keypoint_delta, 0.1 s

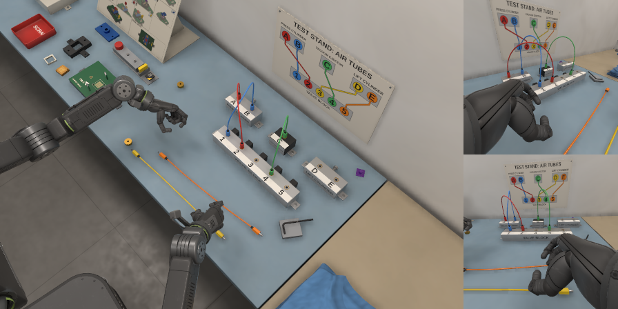R -88 1125 499, -31 73 60, 89 0 46, 14, tips 14 20 90, 15 58 91, 5 37 63, -8 34 55, -18 32 50. L -184 1125 761, 31 73 -61, -89 0 -46, 14, tips 14 -21 91, 14 -58 92, 5 -37 62, -8 -34 55, -18 -33 50. Base. Camera 1235, -1 86 51, 100 1 0

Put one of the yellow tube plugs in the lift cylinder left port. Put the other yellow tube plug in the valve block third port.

R501501500504499503496500498t500500500i500499500m500500500r500500500l500500500 L501501500496500499504500503t500500500i499500500m500500500r500500500l500500500 B467461520
